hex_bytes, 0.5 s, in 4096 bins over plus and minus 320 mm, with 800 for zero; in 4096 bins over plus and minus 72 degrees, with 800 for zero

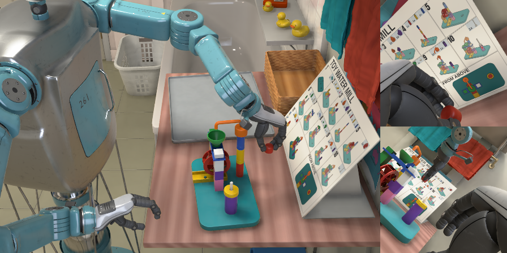R -138 831 756, 64 74 19, 71 -67 21, 36, tips 15 21 125, 21 72 125, 5 73 126. L 185 757 938, 0 100 0, -95 0 -30, 16, tips 15 -30 124, 21 -62 126, 3 -60 125. Base. Camera 930, -2 59 81, 100 4 0

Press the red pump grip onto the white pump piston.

8008008008008008009F780080080080080080080080080090FAAC86B800800800FF07F68378198027E280C8017EF801800800800
